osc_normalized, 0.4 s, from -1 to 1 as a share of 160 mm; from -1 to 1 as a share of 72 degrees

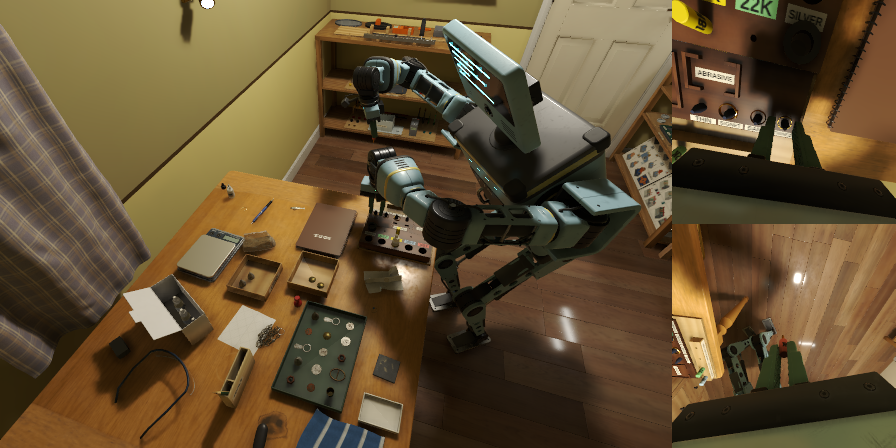R 392 -379 163, -20 3 -98, -17 -99 0, 11. L 466 -112 31, 1 1 -100, 84 -54 0, 24. Base. Camera 806 665 843, -17 -67 -72, -97 25 0

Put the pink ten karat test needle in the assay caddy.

[0.002, 0.022, 0.000, 0.000, 0.000, 0.007, 0.85, 0.016, 0.055, 0.254, 0.000, 0.000, 0.000, 0.56, 0.000, 0.000, 0.000]
